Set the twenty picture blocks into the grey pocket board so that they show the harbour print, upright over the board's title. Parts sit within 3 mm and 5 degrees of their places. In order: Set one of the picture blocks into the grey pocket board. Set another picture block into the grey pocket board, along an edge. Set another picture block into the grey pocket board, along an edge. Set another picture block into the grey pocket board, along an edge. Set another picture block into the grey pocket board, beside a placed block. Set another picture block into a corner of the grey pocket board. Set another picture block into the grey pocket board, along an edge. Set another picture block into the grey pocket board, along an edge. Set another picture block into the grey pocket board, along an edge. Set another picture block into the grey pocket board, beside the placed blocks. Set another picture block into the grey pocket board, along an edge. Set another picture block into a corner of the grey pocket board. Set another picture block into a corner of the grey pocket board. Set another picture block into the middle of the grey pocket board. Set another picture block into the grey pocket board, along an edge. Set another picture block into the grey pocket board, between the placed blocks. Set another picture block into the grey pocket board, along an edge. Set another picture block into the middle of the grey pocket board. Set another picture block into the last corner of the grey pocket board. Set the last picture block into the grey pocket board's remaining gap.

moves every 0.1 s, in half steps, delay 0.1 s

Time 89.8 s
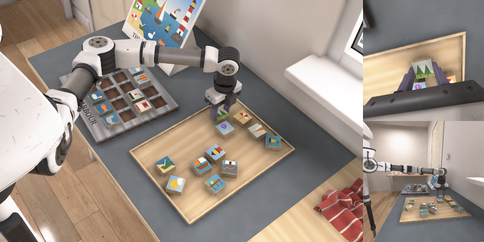C550 R541742458500600501579500561044e450682457

R500456500
R498452502500502500500e502482502
R487458508500508500500e488486504
R470470515500516500500
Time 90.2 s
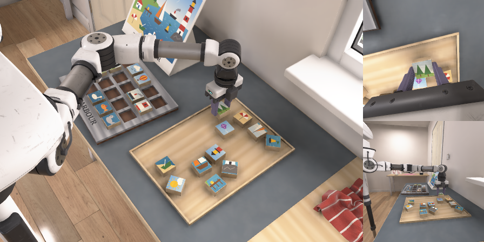C550 R541734458500600501580500561044e450679457

R444480527498530500500
R417484541498544500500
R399488550500556500500
R389490554500562500500
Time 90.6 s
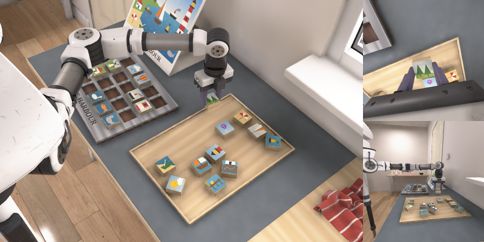C550 R530729463500600500590500543044e439677459

R385492556500564500500
R385494556500564500500
R385498556500564500500e404506485
R385500556500564502500
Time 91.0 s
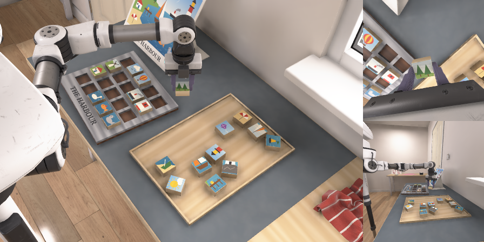C550 R506728475500600501600500499044e417675458

R385502556500564502500
R385502556500564500500
R385504556500564500500
R385508556500562500500
